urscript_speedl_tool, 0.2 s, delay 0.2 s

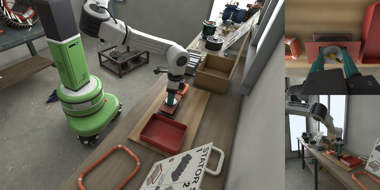R 148 547 609, 0 100 0, -31 0 -95, 48. Base. Camera 636, 1 65 76, 100 -1 0

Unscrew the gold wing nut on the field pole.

speedl(in_tool([-0.002, -0.002, -0.002, 0.00, -0.01, 1.96]), a=5)
rq_move(125)
set_base([0.000, 0.000, 0.00])
